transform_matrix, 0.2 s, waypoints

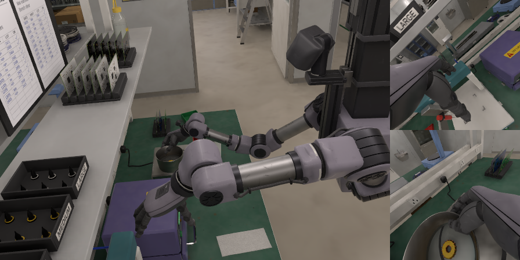R 762 -321 156, 49 56 -67, 58 -78 -22, 12, tips 15 35 123, 22 60 125, 5 63 125, -12 63 122, -32 64 110. L 593 425 482, 0 0 -100, -100 0 0, 96, tips 15 12 123, 26 -105 124, 5 -106 125, -16 -106 122, -40 -102 103. Base. Camera 427 962 1083, 11 -84 -53, -99 -8 -9
right matrix: 0.644 0.583 0.495 0.762 0.281 -0.782 0.557 -0.321 0.711 -0.220 -0.667 0.156; gripper: 0.012; thumb: 0.015 0.035 0.123; index: 0.022 0.060 0.125; middle: 0.005 0.063 0.125; ring: -0.012 0.063 0.122; little: -0.032 0.064 0.110
left matrix: 0.000 -1.000 0.000 0.593 -1.000 0.000 0.000 0.425 0.000 0.000 -1.000 0.482; gripper: 0.096; thumb: 0.015 0.012 0.123; index: 0.026 -0.105 0.124; middle: 0.005 -0.106 0.125; ring: -0.016 -0.106 0.122; little: -0.040 -0.102 0.103
base: 0.000 0.000 0.000

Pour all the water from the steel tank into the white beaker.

right matrix: 0.644 0.582 0.497 0.763 0.281 -0.784 0.554 -0.322 0.712 -0.217 -0.668 0.156; gripper: 0.014; thumb: 0.015 0.033 0.124; index: 0.022 0.059 0.125; middle: 0.005 0.060 0.125; ring: -0.012 0.060 0.122; little: -0.031 0.060 0.110
base: -0.001 0.000 0.001
